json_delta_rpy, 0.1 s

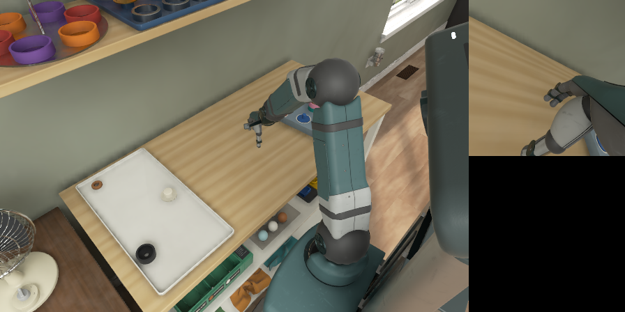R 516 -298 102, 3 3 -100, 79 -62 1, 81, tips 15 -1 125, 24 95 125, 6 95 125. Base. Camera 16 422 898, 45 -53 -72, -78 -63 -2

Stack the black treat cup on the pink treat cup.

{"arm": {"position": {"x": 1.5, "y": 22.9, "z": -0.8}, "rotation": {"roll": 0.1, "pitch": 0.0, "yaw": 1.9}}}
